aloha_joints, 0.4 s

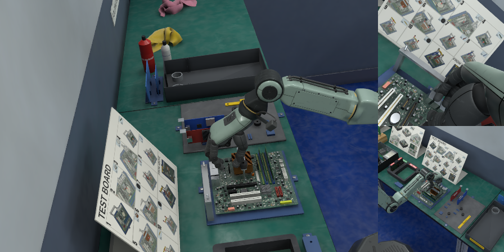R joints -4 12 99 5 -74 -7, 649 81 81, 0 0 -100, 98 20 0, 22, tips 28 39 147, 30 80 150, 8 81 149, -14 48 80. Torso joints 709. Base. Camera 492 1069 991, 20 -77 -61, -98 -16 -12
[-0.077, 0.209, 1.726, 0.086, -1.294, -0.123, 0.19, 0.028, 0.039, 0.147, 0.030, 0.080, 0.150, 0.008, 0.081, 0.149, -0.014, 0.048, 0.080, 0.709, 0.000, 0.000, 0.000]

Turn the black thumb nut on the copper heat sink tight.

[-0.088, 0.136, 1.816, 0.078, -1.313, -0.119, 0.26, 0.015, 0.030, 0.149, 0.030, 0.080, 0.150, 0.008, 0.080, 0.149, -0.014, 0.048, 0.080, 0.708, 0.000, 0.000, -0.003]
